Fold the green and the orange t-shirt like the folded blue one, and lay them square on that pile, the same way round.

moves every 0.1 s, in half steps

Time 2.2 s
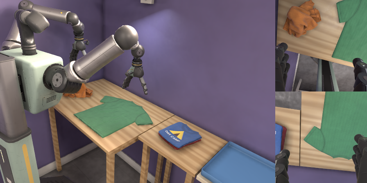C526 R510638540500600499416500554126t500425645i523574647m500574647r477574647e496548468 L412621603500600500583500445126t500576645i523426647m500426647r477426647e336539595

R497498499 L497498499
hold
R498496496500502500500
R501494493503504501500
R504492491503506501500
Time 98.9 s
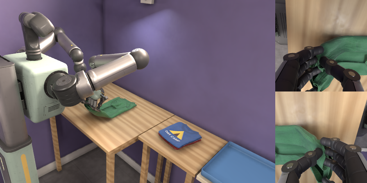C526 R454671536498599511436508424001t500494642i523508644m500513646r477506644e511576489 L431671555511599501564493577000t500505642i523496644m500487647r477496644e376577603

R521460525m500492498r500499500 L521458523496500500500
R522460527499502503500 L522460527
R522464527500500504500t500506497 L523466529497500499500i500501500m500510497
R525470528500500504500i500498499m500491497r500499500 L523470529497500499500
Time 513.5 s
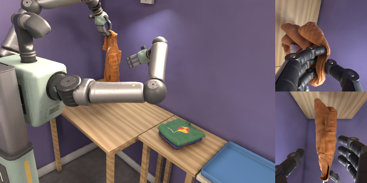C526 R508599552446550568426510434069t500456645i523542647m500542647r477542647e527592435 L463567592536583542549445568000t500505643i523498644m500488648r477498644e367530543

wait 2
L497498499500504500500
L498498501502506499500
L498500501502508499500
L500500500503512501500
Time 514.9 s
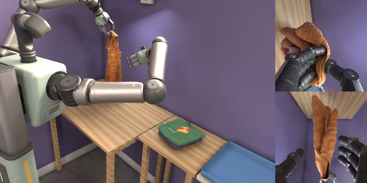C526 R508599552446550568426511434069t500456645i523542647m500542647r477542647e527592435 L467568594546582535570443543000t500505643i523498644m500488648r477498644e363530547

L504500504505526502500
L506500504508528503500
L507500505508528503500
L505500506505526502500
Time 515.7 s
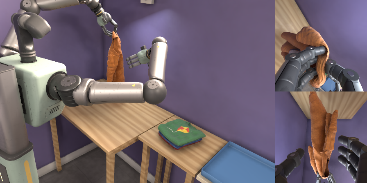C526 R508599552446550568426511434069t500456645i523542647m500542647r477542647e527592435 L471568596554581522582443506000t500505643i523498644m500488648r477498644e362533551

L504498504506524504500
L506498504505522502500
L505500502505518502500
L502500504504516503500
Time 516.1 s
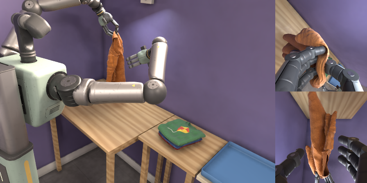C526 R508599552446550568426511434069t500456645i523542647m500542647r477542647e527592435 L473569597556581517583445490000t500504643i523498644m500487648r477498644e363534552

L501498502503516501500
L501498502503512501500
L500500500503510501500
L500498500502508499500
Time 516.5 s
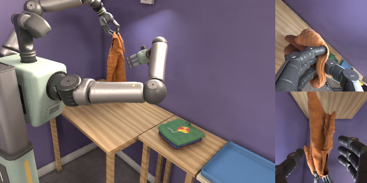C526 R508599552446550568426511434069t500456645i523542647m500542647r477542647e527592435 L474569598556582513582447481000t500504643i523498644m500487648r477498644e365535553

hold
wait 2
L496498497
hold
hold
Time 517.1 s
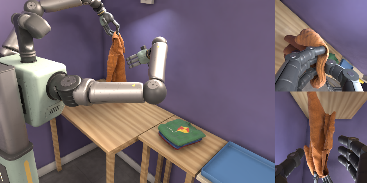C526 R508599552446550568426511434069t500456645i523542647m500542647r477542647e527592435 L475569598557582512582446479000t500504643i523498644m500487648r477498644e365535553

hold
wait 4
R494498501r500499500
R490500503t500501500i500499500m500499500
R486502507499500503500t500504500i500498500m500498500r500498500
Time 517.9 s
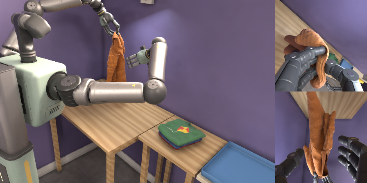C526 R507599553446550568426510434068t500456645i523542647m500542647r477542647e527592435 L475569598557582512582446480000t500504643i523498644m500487648r477498644e365535553

R480504510499498503500t500501500i500499500m500499500r500499500
R476508514499498503500t500502500i500499500m500499500r500499500
R473510518500498504500t500506499i500496500m500496500r500496500
R470510520500498504500t500501500i500499500m500499500r500499500
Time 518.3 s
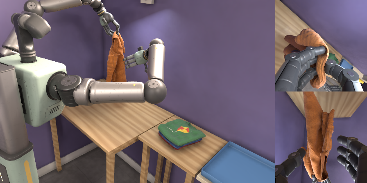C526 R502601556444549567426508433062t500460645i523540647m500540647r477540647e527593437 L475569598557582512582446480000t500504643i523498644m500487648r477498644e365535553

R465510520500496504500t500506500i500497500m500497500r500497500
R463512521500496504500t500499500i500499500m500499500r500499500
R464512522500498504500t500501500i500498500m500498500r500498500
R463514525500498504500t500499500
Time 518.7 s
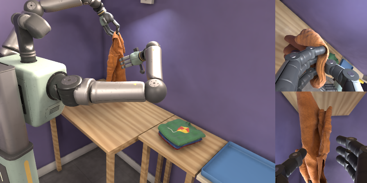C526 R495604561441547565428505431060t500461645i523538647m500538647r477538647e528594440 L475569598557582512582446480000t500504643i523498644m500487648r477498644e365535553

R462512523500496504500t500501500i500498500m500498500
R464512522500496504500t500503500r500499500
R466510521500498504500t500502500i500498500m500498500r500498500
R468510521500498504500t500503500
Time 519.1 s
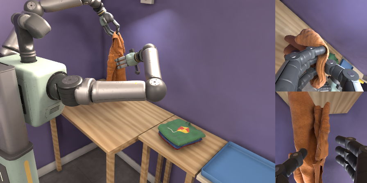C526 R488607566438545564429502429056t500463645i523537647m500537647r477537647e528595445 L475569598557582512582446480000t500504643i523498644m500487648r477498644e365535553

R470510517500498504500t500506499i500496499m500496499r500496499
R476508514t500501500i500499500m500499500r500499500
R479506511499498503500i500498500m500498500r500499500
R486504507t500499500r500499500e499494512
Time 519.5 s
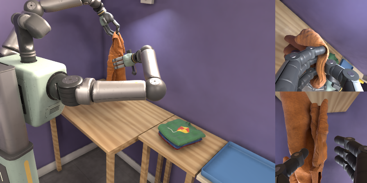C526 R483609570436544562430500428052t500465645i523535647m500535647r477535646e529596449 L475569598557582512582446480000t500504643i523498644m500487648r477498644e365535553

R491502504m500499500
R494498501r500499500
hold
hold
R494500501r500499500
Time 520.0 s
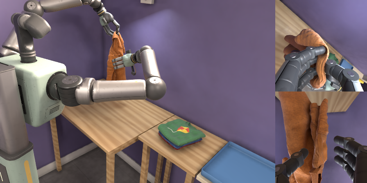C526 R483609570436544562430500428052t500465645i523534647m500534647r477534646e528595449 L475569598557582512582446480000t500504643i523498644m500487648r477498644e365535553

R491502504t500501500i500499500m500499500
R488504508
R485504510r500499500
R482506513t500503500i500498500m500498500r500498500
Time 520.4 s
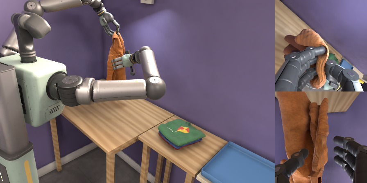C526 R481610572435544562430500428051t500465645i523533647m500534647r477534646e529596451 L475569598557582512582446480000t500504643i523498644m500487648r477498644e365535553

R479508515t500501500i500499500m500499500
R478510518r500499500
R478512518m500499500r500499500
R479510517
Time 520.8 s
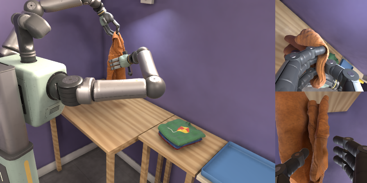C526 R477613576435544562430500428049t500466645i523532647m500533647r477532646e528596455 L475569598557582512582446480000t500504643i523498644m500487648r477498644e365535553

R479508515r500500501
R480508514t500501500i500499500r500499500
R483508511m500499500
R488504508t500504500i500498500m500498500r500498500
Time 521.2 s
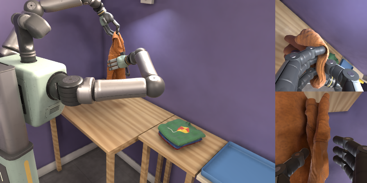C526 R474615579436544562430500428048t500466645i523532647m500532647r477532647e528597458 L475569598557582512582446480000t500504643i523498644m500487648r477498644e365535553

R489502505t500501500i500499500m500499500r500499500
hold
hold
Rt500502500i500498500m500498500r500498500
hold
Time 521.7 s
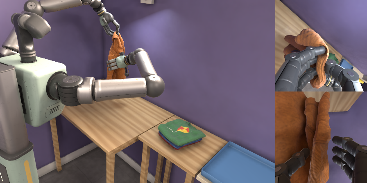C526 R473616580436544562430500428044t500468645i523531647m500530647r477530647e528597459 L475569598557582512582446480000t500504643i523498644m500487648r477498644e365535553

Rt500507498i500496499m500496499r500496499
Rt500501500i500499500m500499500r500499500
Rt500501500i500498500m500498500r500498500
Ri500500501m500499500r500500501
Rt500505499i500497499m500497499r500497499
Rt500502500i500498500m500498500r500498500
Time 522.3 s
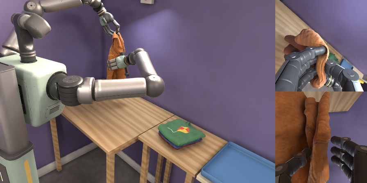C526 R473616580436544562430500428037t500472644i523527646m500527646r477527646e528597459 L475569598557582512582446480000t500504643i523498644m500487648r477498644e365535553

Rt500504500i500497500m500498500r500497500
Rt500500501i500500501m500500501r500500501
Rt500502500i500497500m500497500r500497500
Rt500504499
Rt500501500i500498500m500499500r500498500
Rt500502500i500498500m500499500r500498500
Rt500506499i500496499m500496499r500496499
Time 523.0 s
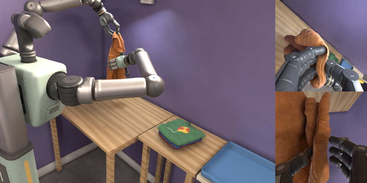C526 R473616580436544562430500428031t500476644i523524647m500524647r477524647e528597459 L475569598557582512582446480000t500504643i523498644m500487648r477498644e365535553

Rt500502501i500497500m500497500r500497500
Rt500502500m500498500
Rt500506498i500496499m500496499r500496499
Rt500501500i500498500m500498500r500498500
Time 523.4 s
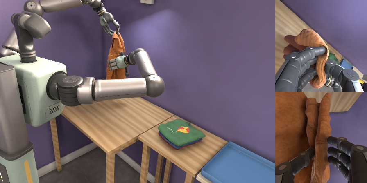C526 R473616580436544562430500428022t500480644i523520646m500520646r477520646e528597459 L475569598557582512582446480000t500504643i523498644m500487648r477498644e365535553

Ri500499500m500500501r500499500
Rt500503500i500498500m500499500r500498500
Rt500500501i500499500m500498500r500499500
Rt500503499i500498499r500498499
Rt500508498i500496499m500495499r500496499
Rt500512495i500493498m500494498r500493498
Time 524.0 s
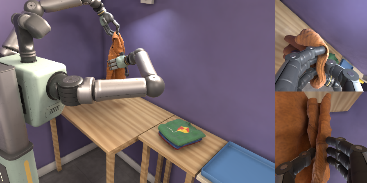C526 R473616580436544562430500428017t500483644i523517646m500518646r477517646e528597459 L475569598557582512582446480000t500504643i523498644m500487648r477498644e365535553

Rt500511496m500494498
Rt500508497i500495499m500495499r500495499
Rt500505499i500496500m500496500r500496500
Ri500497500m500497500r500497500
